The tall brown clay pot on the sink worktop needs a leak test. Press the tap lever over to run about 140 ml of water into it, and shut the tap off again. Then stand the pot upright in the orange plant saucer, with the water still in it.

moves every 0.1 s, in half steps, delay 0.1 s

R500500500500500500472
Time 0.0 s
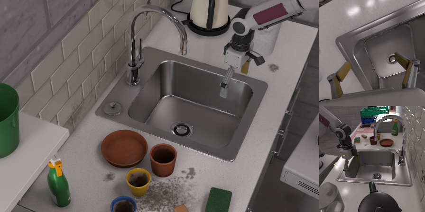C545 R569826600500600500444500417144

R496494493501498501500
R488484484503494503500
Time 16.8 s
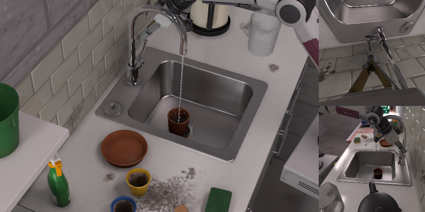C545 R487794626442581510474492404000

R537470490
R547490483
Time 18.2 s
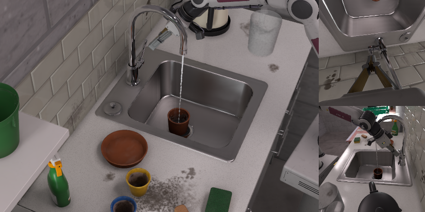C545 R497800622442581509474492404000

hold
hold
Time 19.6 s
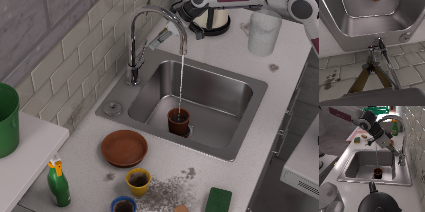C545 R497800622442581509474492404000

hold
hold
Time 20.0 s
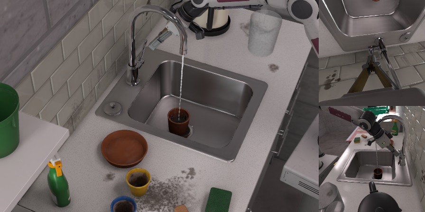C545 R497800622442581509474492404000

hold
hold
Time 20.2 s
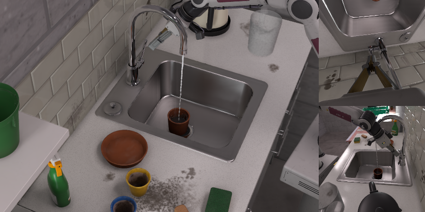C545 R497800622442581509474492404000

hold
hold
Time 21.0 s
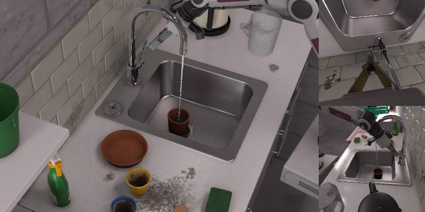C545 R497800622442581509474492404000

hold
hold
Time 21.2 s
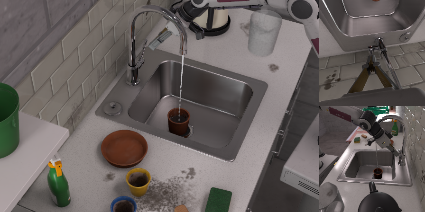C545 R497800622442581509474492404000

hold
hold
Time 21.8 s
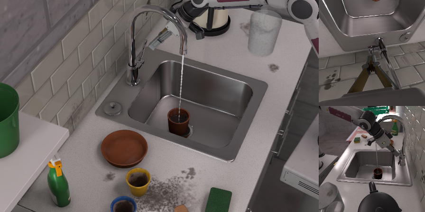C545 R497800622442581509474492404000

hold
hold
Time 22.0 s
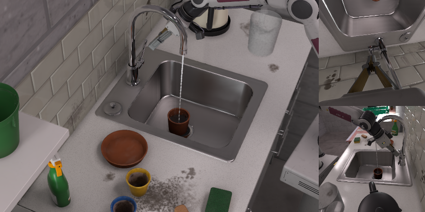C545 R497800622442581509474492404000

hold
hold
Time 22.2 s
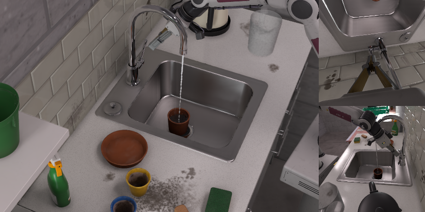C545 R497800622442581509474492404000

hold
hold
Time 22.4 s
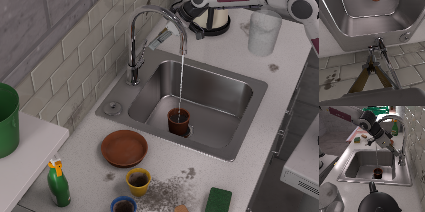C545 R497800622442581509474492404000

hold
hold
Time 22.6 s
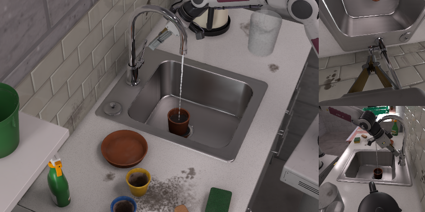C545 R497800622442581509474492404000

R497500500
R486496505
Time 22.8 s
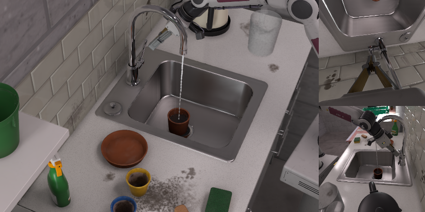C545 R497800622442581509474492404000

R473494512
R463494516
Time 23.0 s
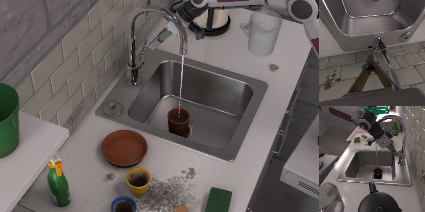C545 R496800622442581509474492404000

R460496519
R454494521
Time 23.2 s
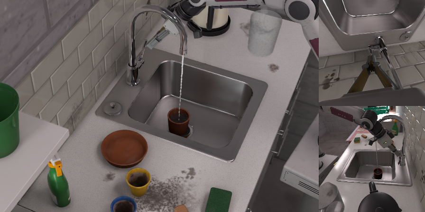C545 R495800623443581509474492404000

R457498519
R467500515
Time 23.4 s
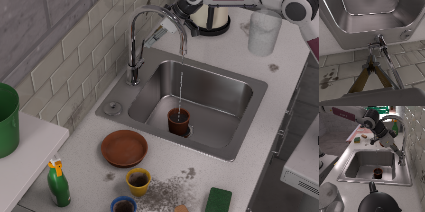C545 R492799624443582509474492404000

hold
hold
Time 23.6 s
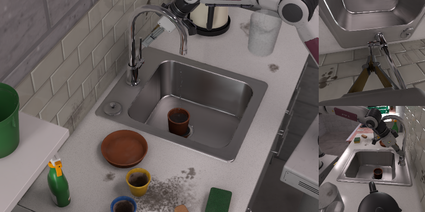C545 R491799625443582508474492404000

hold
hold
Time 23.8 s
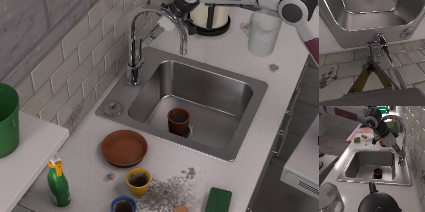C545 R491799625443582508474492404000

R493502507503500506540
R511504506503500506540
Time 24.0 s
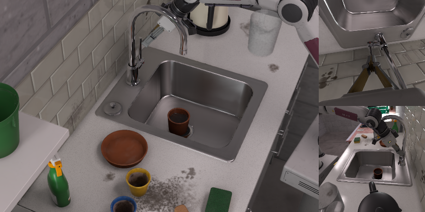C545 R491799625444582508474492404000

R542504501501500504540
R578508498501502501540
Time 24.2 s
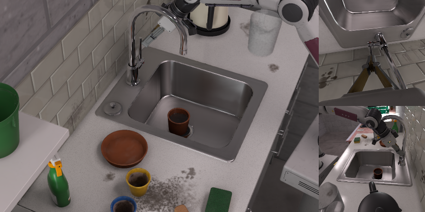C545 R491799625442581508475492404000

R609514485501504499540
R624522480503506497540
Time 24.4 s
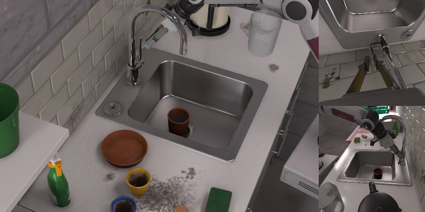C545 R495800625442581509475492404032

R624540471503510494540
R617556464505514490540
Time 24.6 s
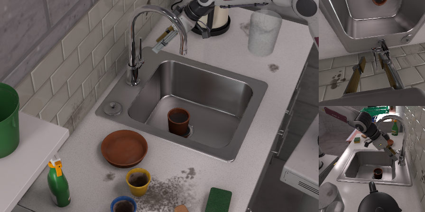C545 R505801624442581510473493404046

R606574458506516489540
R596586453507518490540
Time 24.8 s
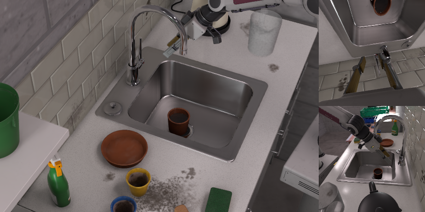C545 R514805621444582513470494405046

R584594446509514492540
R573598437507512493537
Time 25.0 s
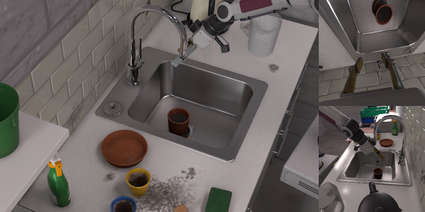C545 R522811618447583517465497406080

R552598427507506496500
R531598419506502500500
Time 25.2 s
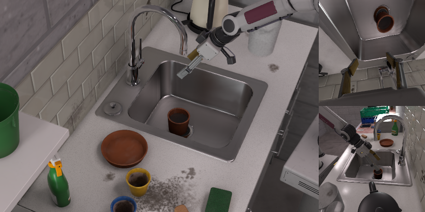C545 R528819613449583521462500408108

R503592415504496502500
R481584413501492504500
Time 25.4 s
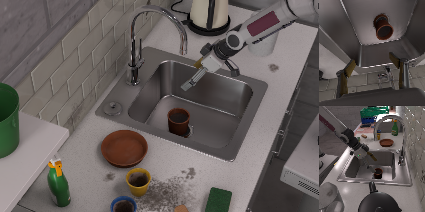C545 R531826607449583523461502408117

R467582421498490504500
R462584431497490506500
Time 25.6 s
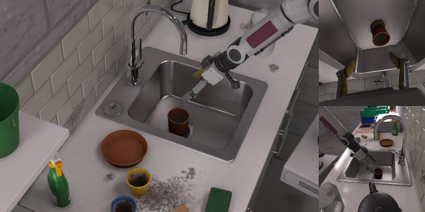C545 R531834601448582523462502407117

R465578451
R473566471497494503500
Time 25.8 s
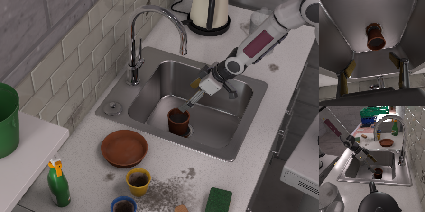C545 R528840595447582522465502407117

R483542488
R492522497
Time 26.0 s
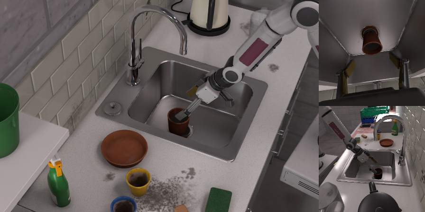C545 R525846592445581520466501406117

hold
hold
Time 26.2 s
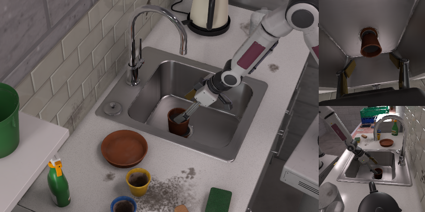C545 R524849591445581519467500406117

R500500500
hold
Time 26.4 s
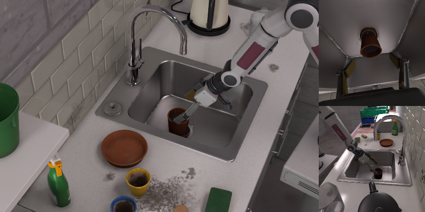C545 R524849591445581519467500406117

R500504500
R496514501
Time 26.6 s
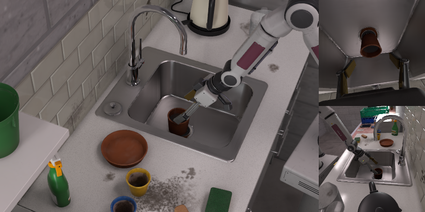C545 R524849591445581519467500406117

R491530503
R486550505
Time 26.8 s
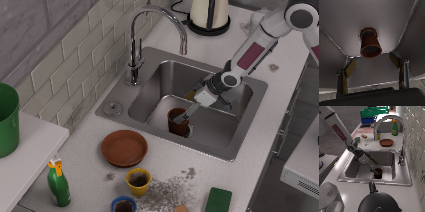C545 R524849591445581519467500406117

R481568507
R480572508
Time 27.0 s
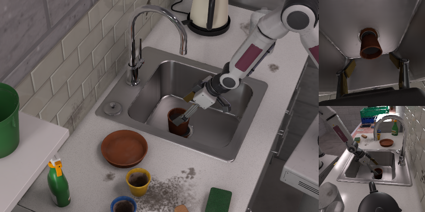C545 R523852592445581519467500406117

R481566507
R484550504
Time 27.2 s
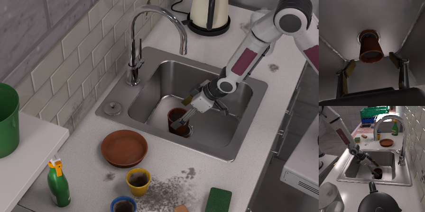C545 R522858592445581519467500406117

R490536501
R493520501
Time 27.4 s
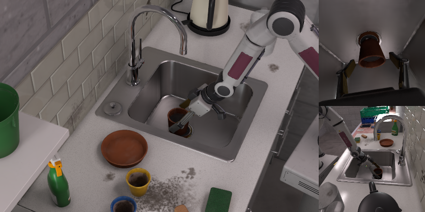C545 R520863593445581519467500406117

hold
hold
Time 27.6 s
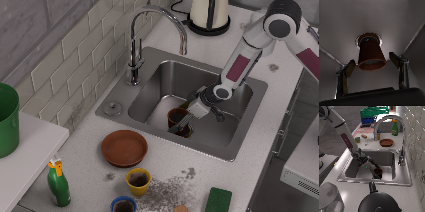C545 R519865593445581519467500406117

hold
R500500500500500500460
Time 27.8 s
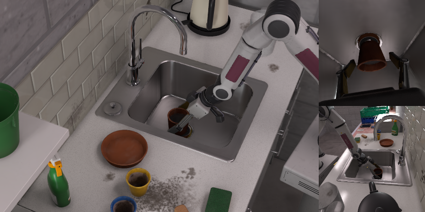C545 R519866593445581519467500406117

R501500499500500500460
R501500499500500500460
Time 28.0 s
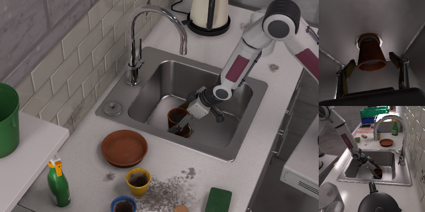C545 R519866593445581519467500406117

hold
R500500500500500500464
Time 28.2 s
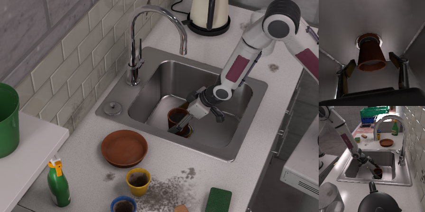C545 R519866593445581519467500406108

hold
hold
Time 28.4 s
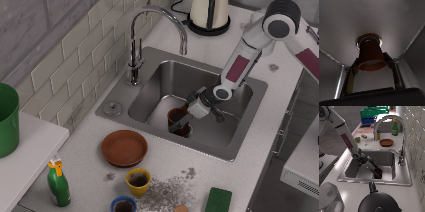C545 R519866593445581519467500406080

hold
hold
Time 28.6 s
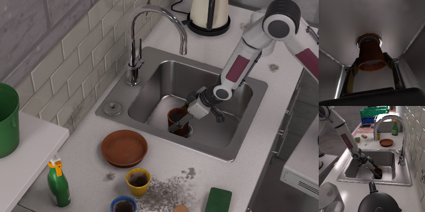C545 R519866593445581519467500406080

hold
R500490500
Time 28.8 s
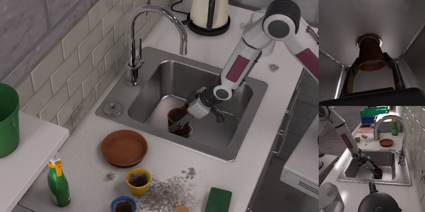C545 R519866593445581519467500406080

R500480500
R499462501
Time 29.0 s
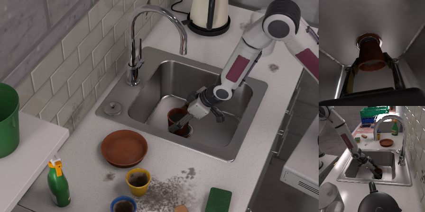C545 R519866593445581519467500406080

R499448501
R500446500499500499500
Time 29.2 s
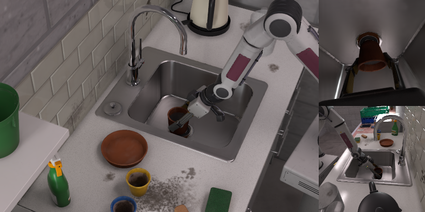C545 R519863593445581519467500406080

R500454500
R500470500
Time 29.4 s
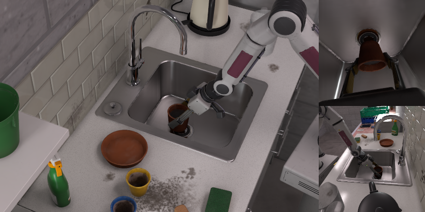C545 R519859593445581519467500406080

hold
hold
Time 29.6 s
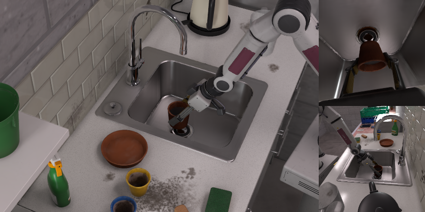C545 R519856593446582519467500406080

hold
hold
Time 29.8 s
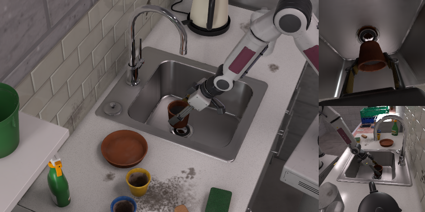C545 R519856593446582519467500406080

R499488496
R498476489500498500500
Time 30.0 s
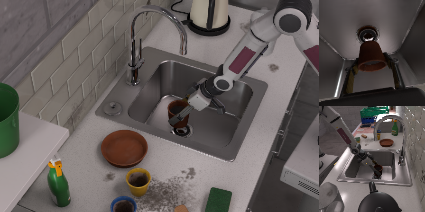C545 R519856593446582519467500406080

R494456479500496500500
R491436470500492500500
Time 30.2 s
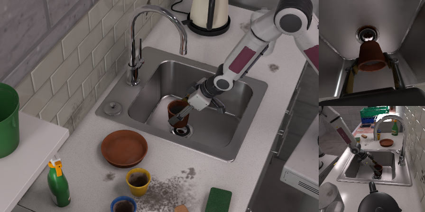C545 R519854592446582519467500406080

R487414460501490501500
R482394451501490501500
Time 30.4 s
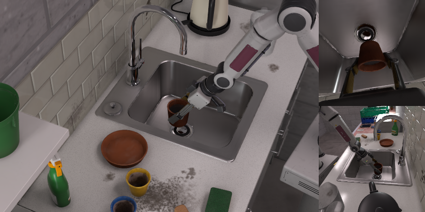C545 R519850590445582518469500405080

R479384446501490501500
R478378441500488500500
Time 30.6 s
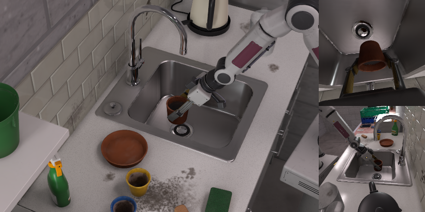C545 R517843587445582517471500404080

R474380434500486500500
R467384427500484500500
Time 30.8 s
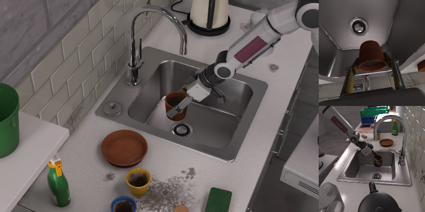C545 R516834583444582515474500403080

R454398417500484500500
R445412409500482500500
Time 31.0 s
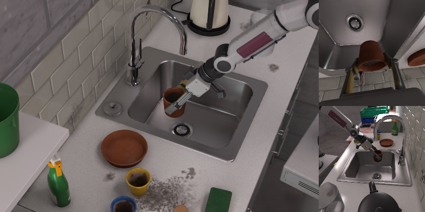C545 R513824577444582513478500402080

R432432402500480503500
R424450399500480503500
